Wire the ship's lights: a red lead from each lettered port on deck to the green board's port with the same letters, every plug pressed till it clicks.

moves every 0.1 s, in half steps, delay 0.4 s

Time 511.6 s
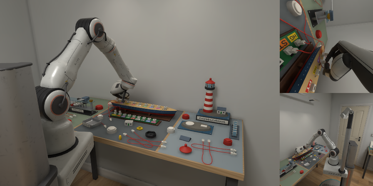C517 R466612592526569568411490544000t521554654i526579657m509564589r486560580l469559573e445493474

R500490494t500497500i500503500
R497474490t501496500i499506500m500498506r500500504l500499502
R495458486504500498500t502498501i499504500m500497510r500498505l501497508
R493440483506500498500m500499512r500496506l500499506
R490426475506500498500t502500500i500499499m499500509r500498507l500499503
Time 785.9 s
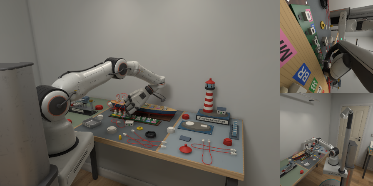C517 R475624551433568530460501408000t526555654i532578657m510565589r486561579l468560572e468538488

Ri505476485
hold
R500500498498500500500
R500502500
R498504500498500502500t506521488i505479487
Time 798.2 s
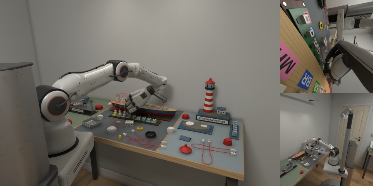C517 R476623551433568530456497410000t520554655i527576657m509564589r486561580l469560572e470541487

R498516496
R498518496
R500518496
R500518496
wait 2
R500510496t507517492i504483490m500500501r499500500l501499501
R498502498t506508496i502493495m500499507r499500504l501498505
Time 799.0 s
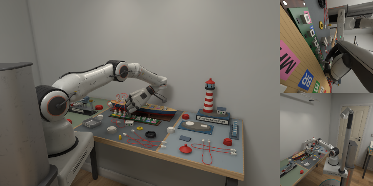C517 R476624551433568531456497410000t520554654i526577657m509564589r486561580l469560572e470541487

Rt505497499i500505498m500498511r500495508l501497509
Rt504493500i499509499m500499508r500498507l501497509
R500502496t504492501i498509500
R500498496t503493501i499506501m499500503r500500503l501499503
R500494496t503492502i500501501r500500503l501500502
R500490498m500500503r500500503
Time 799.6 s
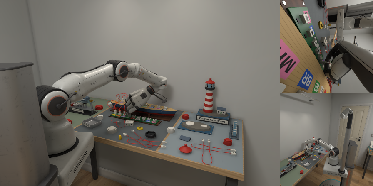C517 R476623551433568530456496410000t521554654i527578656m509562596r486559584l469557577e470541488

R498486498t502492503i500499500m500500503r500500503
R498486498t501492503m500500503
Rt500492502r500499502
hold
R498496500t499493502
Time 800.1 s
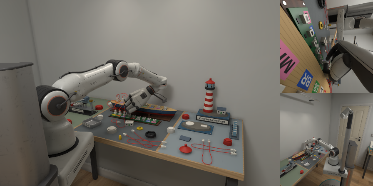C517 R476623551433568530456496410004t525550653i525587657m509562602r486558591l470555584e470540487

Rt498494502
hold
R500494500t498497501
R502476498502500498500t499503499i500497499m500500499r500501499l500500499
R506454496t500508497i501493497m500500496r500501496l500500497
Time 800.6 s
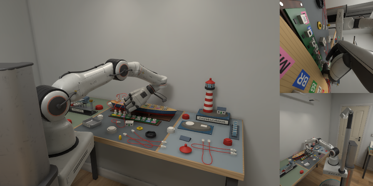C517 R476622551433568530456496411006t526547655i525587657m509561605r486557594l470556584e470539487

R513430491504502496500t501513495i502489495m500500495r500500496l501500496
R521416488508506495500t500498501i500501501m500501503r500500502l500500502
R531400486512518503500t499494503m500500503r500500503l500500503
R541398485515530511500m500500503r500500503
R547416484516540523500m500500501
R545438484515546535500
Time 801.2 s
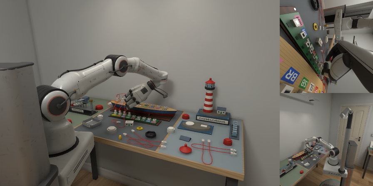C517 R478613550435568532454499411000t525555652i526580654m509561601r486557590l470556582e469532485

R543458487513550543500
R537474491514552547500
R531486492512550549500
R531488490510548549500
R529490490508548550500
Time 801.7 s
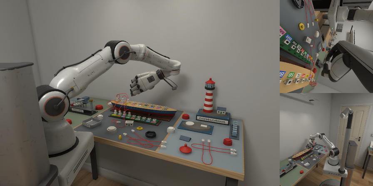C517 R490588549441554560429501429004t524549655i526585657m509562605r486557594l469556585e475517471

R527490490506546550500
R525492490506546550500
R523494492504546550500
R521494490502546550500
R521494490502546550500
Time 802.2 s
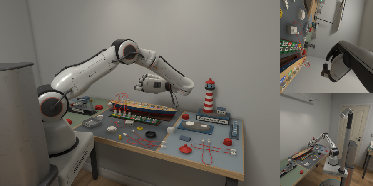C517 R501582548459525588411469468004t524549655i526585657m509562605r486557594l469556585e482515460

R523492488502546550500
R521494488502546548500
R521494488502548546500
R521494486499548544500
R521496482499550544500
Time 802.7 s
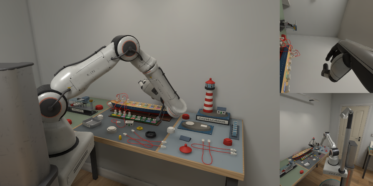C517 R510579546494511599429429504004t524549655i526585657m509562605r486557594l469556585e483511453

R523496480499552542500
R522498478501554540500
R520498472503554538500
R517502467503556538500
R517504463505558538500
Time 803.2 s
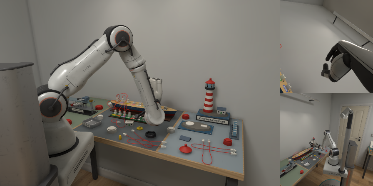C517 R519579542533518593475407527004t524549655i526585657m509562605r486557594l469556585e476501453

R515508455511558535500
R510512449513558533500
R506514447517558533500
R502514444521558533500
R498518442522556530500
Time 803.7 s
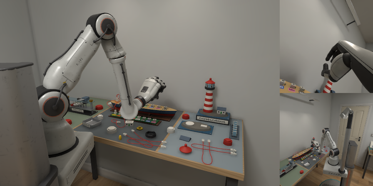C517 R527581532565535567526406524004t524549655i526585657m509562605r486557594l469556585e459490458

R495520440526556528500
R493522440530556528500
R494522442530554526500
R492524442532554526500
R490524445536554525500
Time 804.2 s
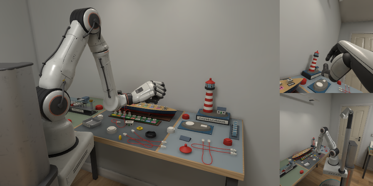C517 R530586514579549536557419485004t524549655i526585657m509562605r486557594l469556585e443485463

R488526447536554523500
R490526447536554521500
R490526447538554521500
R490528447538554521500
R490532445536554519500
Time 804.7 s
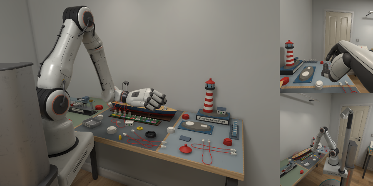C517 R527594495578562512553447434004t524549655i526585657m509562605r486557594l469556585e437483463

R492536444533556517500
R492542442531558518500
R489550441529556518500
R492556448519544515500
R493560456507532513500
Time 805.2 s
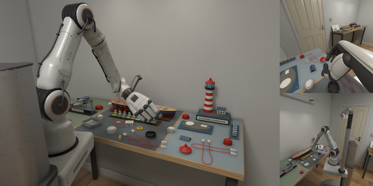C517 R522603478568573499516483403004t524549655i526585657m509562605r486557594l469556585e438481459

R496554472499518512500
R499542486495506508500
R500522494
R498506498
hold
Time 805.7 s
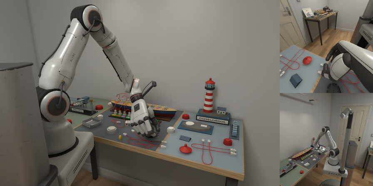C517 R518618463554583487472503404004t524549655i526585657m509562605r486557594l469556585e448484458

hold
hold
hold
R502518500
R506536500502500502500
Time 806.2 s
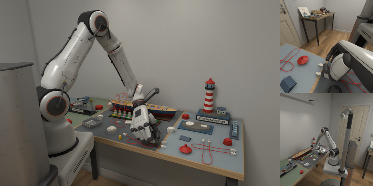C517 R518624461551585483469500405004t524549655i526585657m509562605r486557594l469556585e452488461

R506540500
R504528500500500502500
R504516498
R510506495
R515502493
R517502493
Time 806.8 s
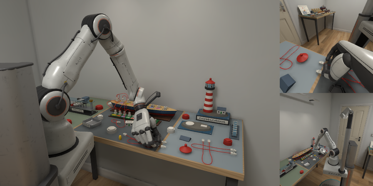C517 R519631461550585484469500405004t524549655i526585657m509562605r486557594l469556585e455491464

R515502493
R514504495
hold
Rt499498501i499500500
hold
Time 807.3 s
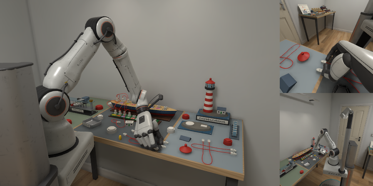C517 R522633460549585484469500405003t525549654i526585657m509562605r486557594l469556585e458493464

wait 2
R500502498t500497502
Ri500501501
hold
R500502500i499501501
Ri499501501
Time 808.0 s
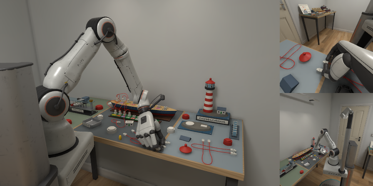C517 R524633460549585484469500405002t524550654i525584656m509562605r486557594l469556585e459494464

hold
Rt499502501i500497501
Rt499505500i500495500
Ri501495500
Rt500504500i501494500
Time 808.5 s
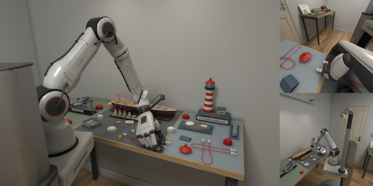C517 R524633459549585484469500405004t525549655i525585657m509562605r486557594l469556585e459494464

Rt500501499i501498499r500500499
Rt500504498i501495497m500500497r500501497l501500497
Rt500507497i501493496m500500495r500500496l501501496
Rr500500496
Rt500506498m500500495r500500496l501501496
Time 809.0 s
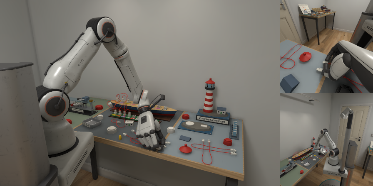C517 R524633460549585484469500405000t525552655i526580658m509562605r486557594l469556585e459494464

Rm500500496r500500496
Rm500500496r500501496l501501497
Rm500500496r500501496l500501497
Rm500500496r499501496l500501497
R498500498m500500496r499501496l500501497
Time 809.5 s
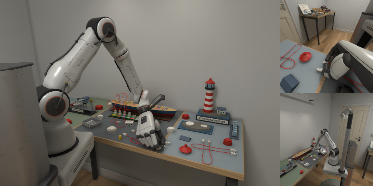C517 R524633460550585484469500405000t525552654i526580657m509562598r486557588l470557579e459494464

R498492496m500501496l500501497
R498480496
R498466498t500504498i500496498m500502498r500502498
R498460500t500503499i500497499m500501501r500502500l500500501
R500474500m500500503r500501502l501499502
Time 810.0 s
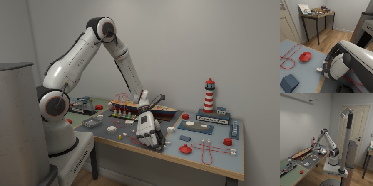C517 R524633460549585484469500405000t525552654i526580657m509562592r486558582l469559574e459494464

R500492498m500499504
Ri501496498m500499502
Ri501497498m500500501r500500501l500500501
R498494500m500500501
R498474500504500496500r500499501l501499501
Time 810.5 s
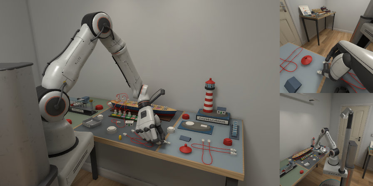C517 R524626459549586484469500405000t524552655i526580657m509563592r486560582l469558574e456489460

R500450498506500494500m500500501
R500430498506494496500
R500416498502486500500
R502402498492476505500
R504394500483468509500t501504498i501496498r499501499
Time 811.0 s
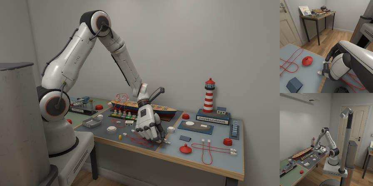C517 R524622460551585485469502405000t524552655i526580657m509563594r486559584l470558576e454488459

R504392504473460516500i501495498m500500498r499501498l500501499
R504392506465454521500t501505498m500501497r500501497l500501498
R507392513460452521500i501494497m500501497r500501497l500501498
R508396519457454519500t501506498m500501497r500501498l500501498
R510396525457458519500r500501498
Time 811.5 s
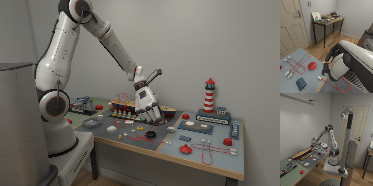C517 R525597460549587491490496401000t524552654i526580657m509563594r486559583l470557576e440476446

R510396525461464517500i500494497
R508396525467470511500
R506396526478476504500
R506394526494484496500
R504394522507490489500
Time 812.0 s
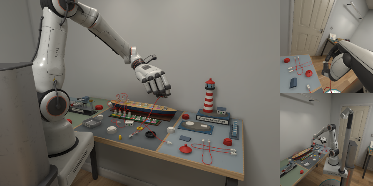C517 R526568464536590477536464414000t525552655i527580657m509564589r486561580l469559573e429471437

R504396520517496485500
R504398520523498482500
R503406518521498482500
R503418516519498484500
R503430514515498489500
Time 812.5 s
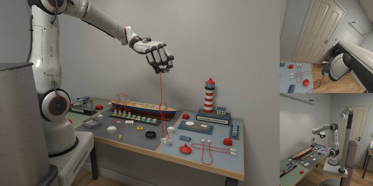C517 R528539470541588476549456425000t525552655i526580657m509564589r486561580l469559573e422469430

R503442512513498491500t501505498l501500499
R501456508510498493500t501503498i501496498l501500500
R500468506508500493500t500503499i500497499m500499502r500500501l501499501
R500484504504500496500m500499503r500499503l501499503
Rm500499504
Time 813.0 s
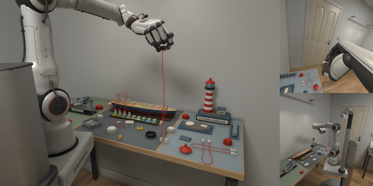C517 R530516476553585492545464419000t525552655i526580657m509564589r486561580l469559573e417468422

Ri501497498r499499503l501499502
hold
hold
hold
hold
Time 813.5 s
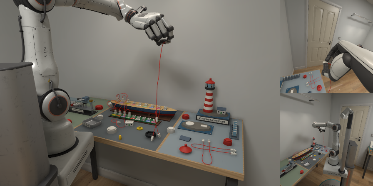C517 R530510478556583496544466417000t524552655i526580657m509563593r486560583l469558575e416468421

hold
hold
hold
hold
Rm500500501l501500501
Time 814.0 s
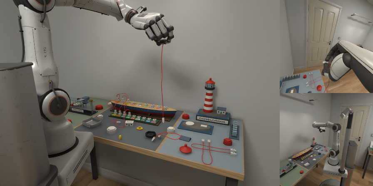C517 R530510478556583496544466417000t524552655i526580657m509563594r485559584l469557576e416468421

hold
hold
hold
hold
hold
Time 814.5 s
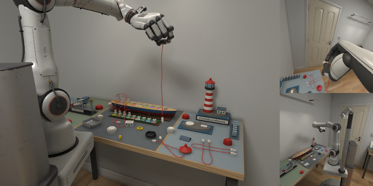C517 R530510478556583496544466417000t524552655i526580657m509563594r485559584l470557576e416468421

hold
hold
hold
hold
hold
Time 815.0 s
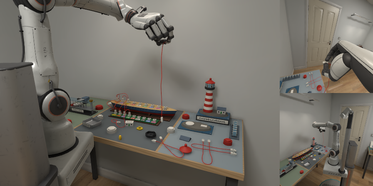C517 R530510478556583496544466417000t524552655i526580657m509563594r485559584l470557577e416468421

hold
hold
hold
hold
hold
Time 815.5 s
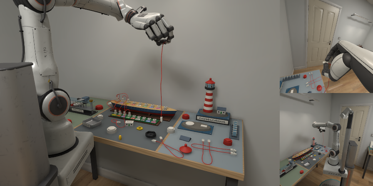C517 R530510478556583496544466417000t524552655i526580657m509563594r485559584l470557577e416468421

hold
R477504510500494500500
R454510522500488500500
R438518529500482500500
R432530533500476500500t501504498
R426536534500470502500i500496498m500500499r500501499l500501499
R425540536500466502500t501505498i500495498m500501497r500501497l500501498
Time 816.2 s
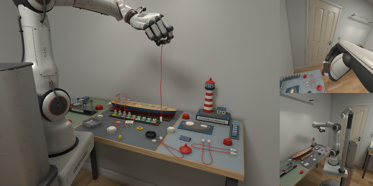C517 R529511479556583497546466418000t524552655i526580657m509563594r485559584l470557577e415468420

R425542536500468502500m500501496l500501497
R425542536500472502500t501506497i501494497r500501497
R428538534502478502500m500500498l500501498
R430538533502484504500r500501498
R440546529500492504500
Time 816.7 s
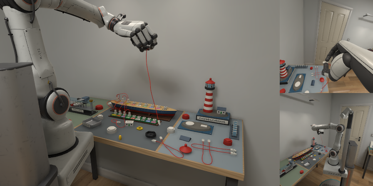C517 R510519489556582510564465431000t525552655i526580657m509563593r486560583l469558575e409469407

R452556526
R479556518
R505550510
R527546508t501505498m500501499
R541546513t501506498
